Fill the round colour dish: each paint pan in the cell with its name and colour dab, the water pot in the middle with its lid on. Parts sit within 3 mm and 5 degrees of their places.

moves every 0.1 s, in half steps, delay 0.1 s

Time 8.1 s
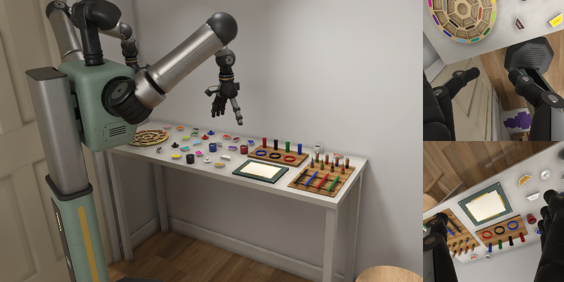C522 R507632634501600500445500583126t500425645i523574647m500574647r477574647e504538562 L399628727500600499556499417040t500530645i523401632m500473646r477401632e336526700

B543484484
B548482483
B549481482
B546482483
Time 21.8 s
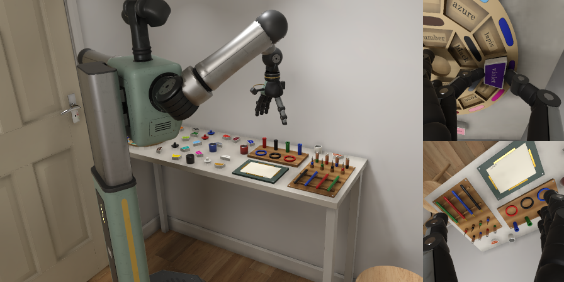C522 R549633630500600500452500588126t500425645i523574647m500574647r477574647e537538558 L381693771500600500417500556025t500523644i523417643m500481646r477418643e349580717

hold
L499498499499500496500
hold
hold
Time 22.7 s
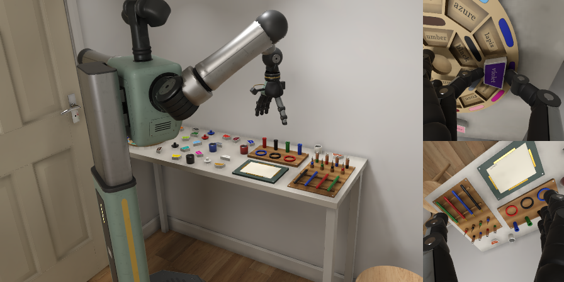C522 R549633630500600500452500588126t500425645i523574647m500574647r477574647e537538558 L381693771504600497417505556027t500524644i523417643m500479647r477418643e349580717

L499498499t500502500
L499486499t500504500m500497499
L501472499t500509501i500493496m500492500r500493496
L515466508501506499500t500511501i500488492m500489500r500488492
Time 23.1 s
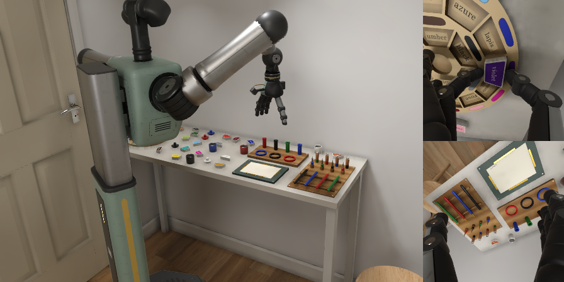C522 R549633630500600500452500588126t500425645i523574647m500574647r477574647e537538558 L381692771504600497417505556031t500526644i523417643m500478646r477418643e349580716

L533470519506512497500i500487491m500490500r500485490
L562478535509516495500t500505500i500489492r500487491e523512522
L586486549512520492500i500493495r500491493e538524533
L599496558513524491500i500495497r500494496
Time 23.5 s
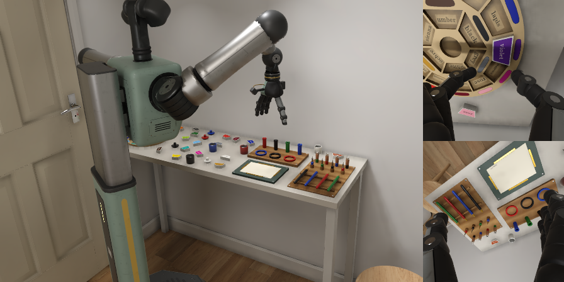C522 R548633630500600500452500588126t500425645i523574647m500574647r477574647e537538558 L391686777507600501423505564050t500535645i523404634m500467647r477402633e353582720

L599502558513524491500i500496497
L595508557512524489500i500497497
L586514549510524491500
L563512537509518492500
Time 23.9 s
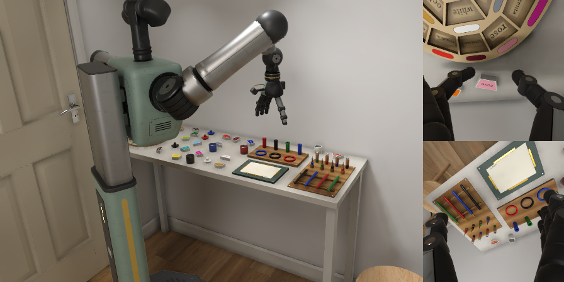C522 R549633630500600500452500588126t500425645i523574647m500574647r477574647e537538558 L412688791515599507437504577051t500535645i523401632m500467647r477398629e365586729

L539506522506512495500i500498498
L515502508
L503498500i500498498
Li500495496
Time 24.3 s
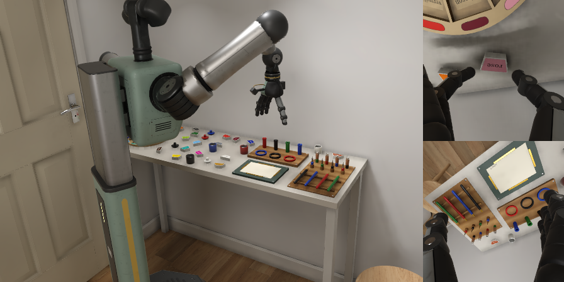C522 R549633630500600500452500588126t500425645i523574647m500574647r477574647e537538558 L420690795519598509443503582051t500535645i523403634m500467647r477398629e369587731

hold
L500502497t500498500m500502500
L499518499t500495500m500505500
L499532499i500498498
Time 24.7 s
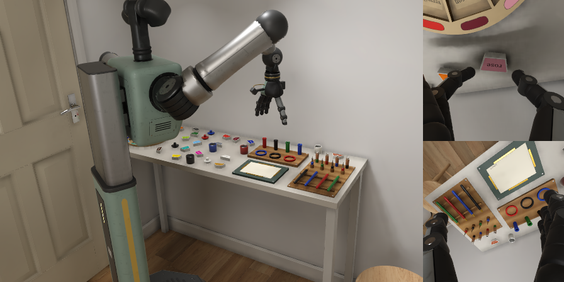C522 R549633630500600500452500588126t500425645i523574647m500574647r477574647e537538558 L420691795519598509443503582050t500535645i523399631m500467647r477398629e370588731

L499528499t500495500m500505500
L499514499t500495500m500505500
Lt500495500m500505500
L499498496t500495500m500505500
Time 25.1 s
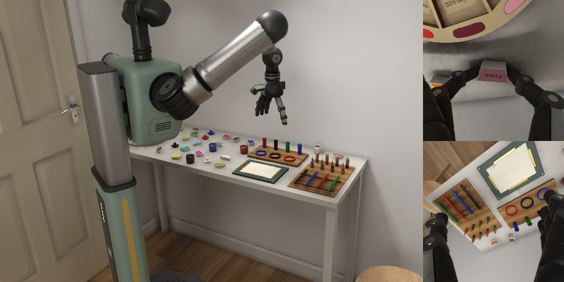C522 R549633630500600500452500588126t500425645i523574647m500574647r477574647e537538558 L420696796519598509443503582039t500529645i523400631m500473647r477398629e371589732

Lt500499500m500502500
L500494497t500497499i500500499m500506498r500503502
L500484497i500502502r500505504
L497472497500496500500t500495499i500503503m500508498r500506505
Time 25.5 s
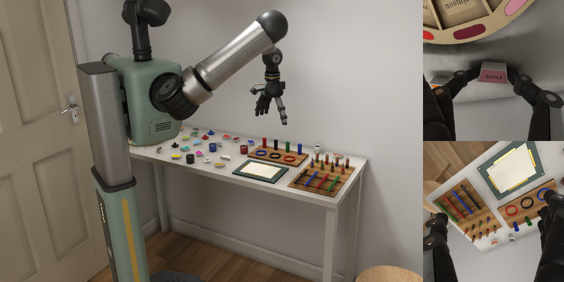C522 R549633630500600500452500588126t500425645i523574647m500574647r477574647e537538558 L420696795519598509443503582037t500528645i523401632m500474647r477400631e371589732

L486464488500482500500i500503502m500507499r500506505
L473462476500466500500r500506505
L452472460500446500500t500495499i500503502r500506504
L436486448500428500500t500494499i500505504m500508498e437486460
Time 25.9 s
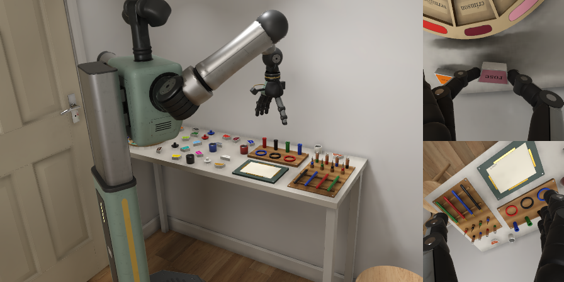C522 R549633630500600500452500588126t500425645i523574647m500574647r477574647e537538558 L416689792517598512429503570036t500528645i523405635m500475647r477406636e362584727

L432498443500420500500i500507504r500503502
L439506448499424499500i500505504m500509497r500505503
L452508460499440499500i500502501r500506503
L470504473500458500500i500503502r500505503
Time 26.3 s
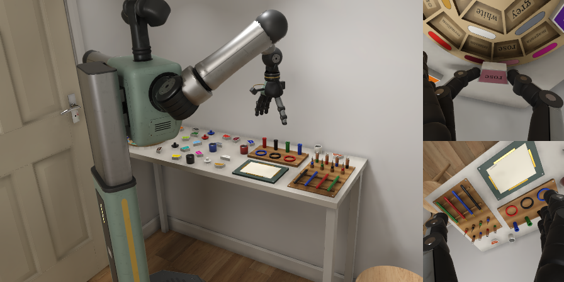C522 R548633630500600500452500588126t500425645i523574647m500574647r477574647e537538558 L402689781507598519402503521035t500528645i523410639m500475647r477412640e351582718

L486500488499480501500t500494498i500499499r500505502
L495500494499494501500
hold
hold
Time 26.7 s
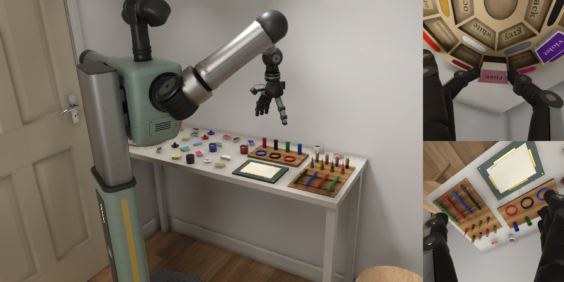C522 R549633630500600500452500588126t500425645i523574647m500574647r477574647e537538558 L399690779504598520400503508035t500528645i523414642m500475646r477418643e350582718

L499506499514502498500
L500514497526502498500
L499512496518500499500
L500508497
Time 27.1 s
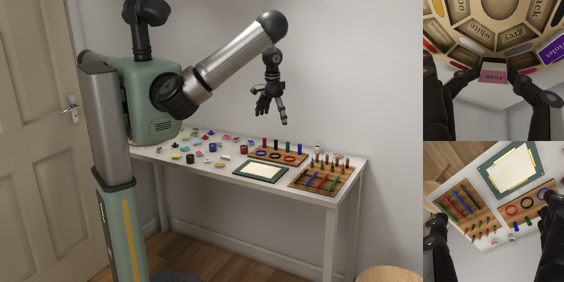C522 R548633630500600500452500588126t500425645i523574647m500574647r477574647e537538558 L399692779505595530400502509035t500528645i523413641m500475646r477418643e348581716

L500504497497500500500
L499500496492500500500
L499498499487500501500
L500500500486500499500
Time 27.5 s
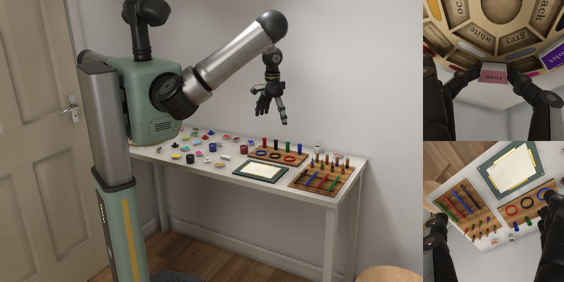C522 R549633630500600500452500588126t500425645i523574647m500574647r477574647e537538558 L399693779505596527400503508035t500528645i523413641m500475646r477418643e350582717

L500498500490500501500
hold
hold
L500498497
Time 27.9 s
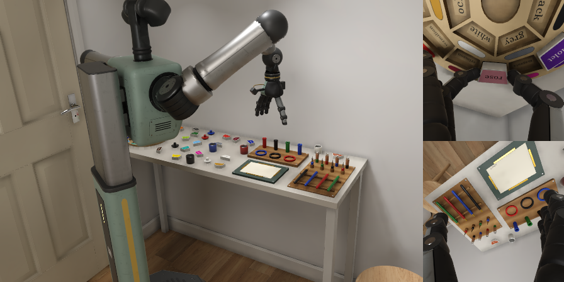C522 R549633630500600500452500588126t500425645i523574647m500574647r477574647e537538558 L399693779504598521400502508035t500528645i523413641m500475646r477418643e351582719

Lt500495499i500497498m500507499
Lt500498500i500499499m500502500
L499500499t500501500i500499500m500499500
hold
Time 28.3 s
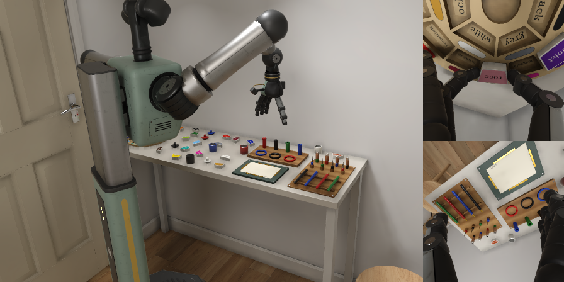C522 R549633630500600500452500588126t500425645i523574647m500574647r477574647e537538558 L399694779504598521400502508037t500528645i523414642m500474647r477418643e351582719

Lt500501500
Lt500501500m500499500
L500494497t500503500i500500501m500497500r500499499
L500482497t500506500i500494496m500494500r500492496
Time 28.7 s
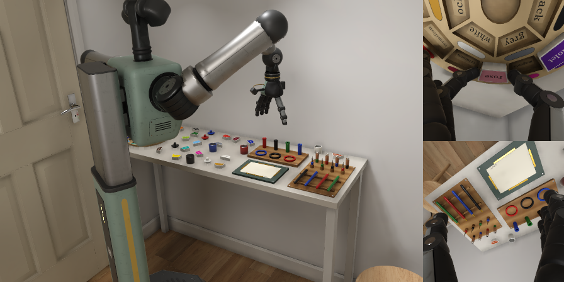C522 R549633630500600500452500588126t500425645i523574647m500574647r477574647e537538558 L399694779504598521400502508040t500530645i523412641m500472647r477418642e351582719

L502470496500502500500i500490493r500486492
L519464488500506500500i500494495m500496500
L543462482500512500500i500491493r500489493
L579470471500518500500i500493494r500492494e518512516
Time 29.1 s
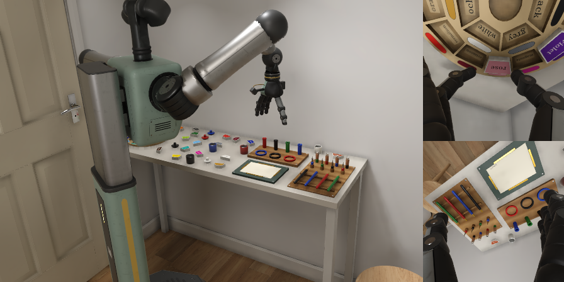C522 R548633630500600500452500588126t500425645i523574647m500574647r477574647e537538558 L404687778505598521401503513050t500534645i523406637m500467647r477404635e350581718

L608482458500524500500i500492493r500494495
L621492455500526500500i500496497
L622496453500526500500i500496496r500498498
L627498452499526499500
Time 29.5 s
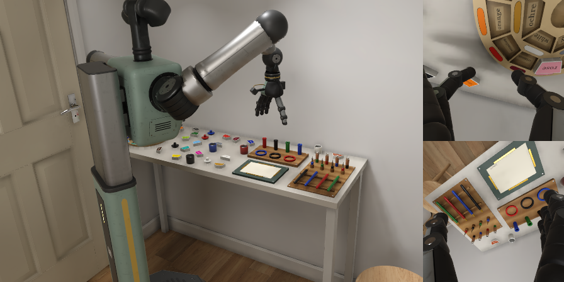C522 R549633630500600500452500588126t500425645i523574647m500574647r477574647e537538558 L429684769509598520405503532050t500535645i523401632m500467647r477398630e360585726

L625498451499526499500i500497497
L627498449500526500500
L622498453500526500500
L625498453499526499500
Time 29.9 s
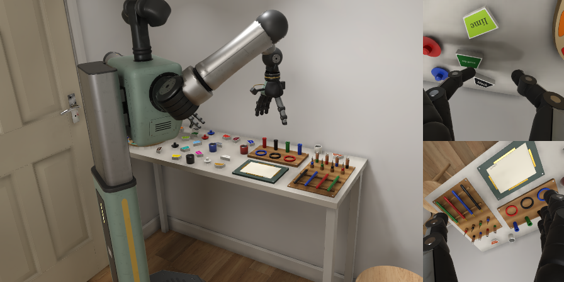C522 R549633630500600500452500588126t500425645i523574647m500574647r477574647e537538558 L457685759513598517413503550050t500535645i523398629m500467647r477398629e378589735

L624496452499526499500e608514529
L627498449500526500500e615516522
L625502453500526500500e618518514
L620516453500526500500e616518505
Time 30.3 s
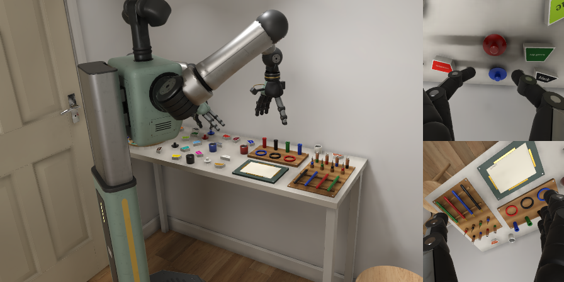C522 R549633630500600500452500588126t500425645i523574647m500574647r477574647e537538558 L484685749516598514425503566050t500535645i523398629m500467647r477398629e402593740

L608522458500526500500
L578520470500520500500
L549514480500514497500
L520504490
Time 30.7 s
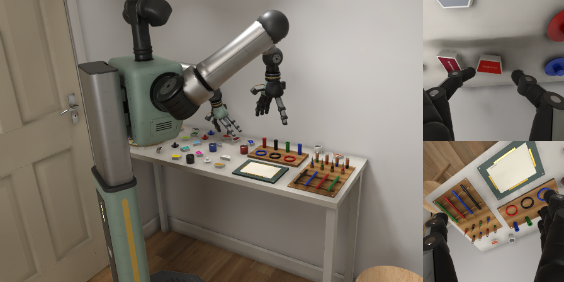C522 R549633630500600500452500588126t500425645i523574647m500574647r477574647e537538558 L503690742518598511436503577050t500535645i523398629m500467647r477398629e419596739

hold
hold
L499498499500500500500
L499502499t500498500m500502500
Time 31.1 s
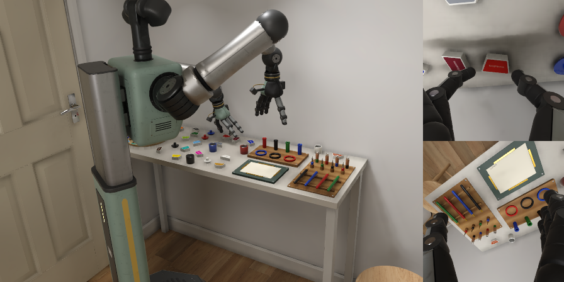C522 R548633630500600500452500588126t500425645i523574647m500574647r477574647e537538558 L503690742519598511436504577050t500535645i523398629m500467647r477398629e420596739

L499518501t500495500m500505500
L497532506
L497526503501500501500t500495500m500505500
L499514501t500495500m500505500
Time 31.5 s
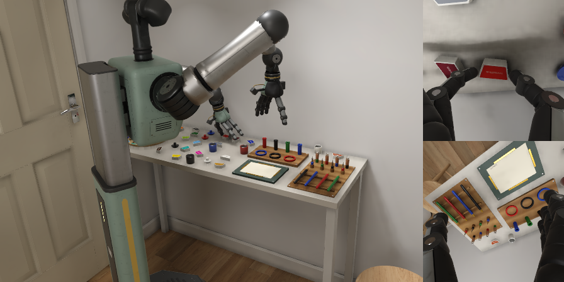C522 R549633630500600500452500588126t500425645i523574647m500574647r477574647e537538558 L503695743518598511436503577042t500531645i523398629m500472647r477398629e420599739

L500504497t500495500m500505500
Lt500495500m500505500
Lt500498499m500504499r500501501
L499494499t500496499i500505504m500508498r500506505
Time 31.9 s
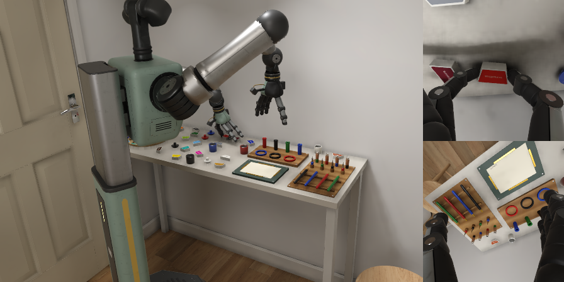C522 R549633630500600500452500588126t500425645i523574647m500574647r477574647e537538558 L503696743518598511436503577037t500528645i523398629m500474647r477398629e421599739

L499484499i500506505
L496470498t500494499i500506505m500509498r500506505
L480454502500502500500i500506505r500506505
L456444511500504500500i500507505r500507505
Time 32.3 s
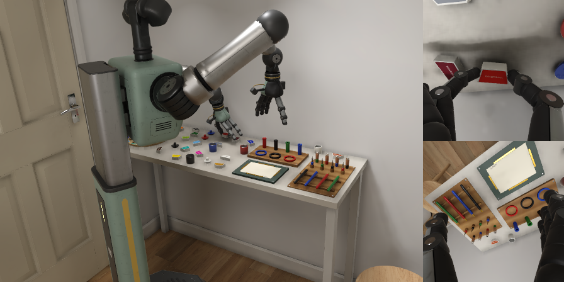C522 R549633630500600500452500588126t500425645i523574647m500574647r477574647e537538558 L502690744518598511437503577036t500528645i523404635m500475647r477404635e418597739

L423456522500508500500i500507505r500507505
L392470530500510500500i500507504r500504503
L378486533500508500500t500494498i500507504r500504503
L377494534500508500500
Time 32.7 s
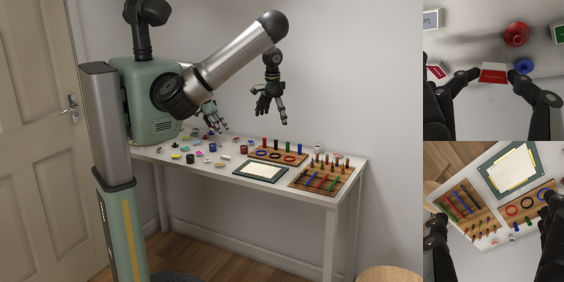C522 R548633630500600500452500588126t500425645i523574647m500574647r477574647e537538558 L481684750519598510441503581036t500528645i523413640m500475647r477410639e396592739

L377498534500510500500i500505503r500500499
L380498534500510500500
L380498534500510503500t500494499r500499499
L377496534500510503500m500509497r500504502
